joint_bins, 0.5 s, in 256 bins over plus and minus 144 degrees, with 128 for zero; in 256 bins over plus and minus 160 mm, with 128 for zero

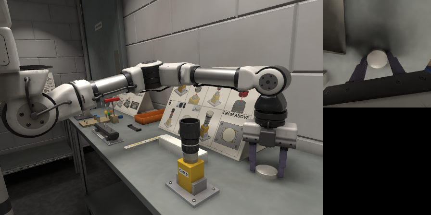R joints -8 100 95 86 80 86 80, 711 -330 15, 0 0 -100, 39 -92 0, 52. Torso joints 594. Base. Camera 249 -555 289, 55 81 -22, 82 -57 -6

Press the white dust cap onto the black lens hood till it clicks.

128 129 127 128 127 129 129 93 128 128 128 128
